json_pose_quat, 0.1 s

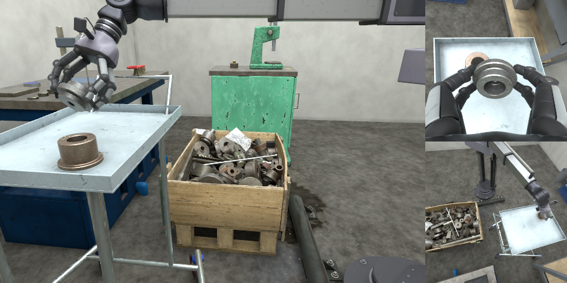R 502 992 751, -20 60 -77, 79 57 24, 64, tips 19 -42 146, 18 38 146, -18 40 146, -18 -45 146. Camera -153 1117 868, 74 -57 -36, -61 -79 -1
{"arm": {"position": [0.502, 0.992, 0.751], "rotation": [0.229, -0.393, -0.856, -0.246], "gripper": 0.064, "thumb": [0.019, -0.042, 0.146], "index": [0.018, 0.038, 0.146], "middle": [-0.018, 0.040, 0.146], "ring": [-0.018, -0.045, 0.146]}}

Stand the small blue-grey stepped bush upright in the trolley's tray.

{"arm": {"position": [0.505, 0.989, 0.732], "rotation": [0.175, -0.367, -0.891, -0.202], "gripper": 0.049, "thumb": [0.018, -0.016, 0.141], "index": [0.020, 0.002, 0.135], "middle": [-0.016, 0.001, 0.134], "ring": [-0.016, -0.005, 0.136]}}
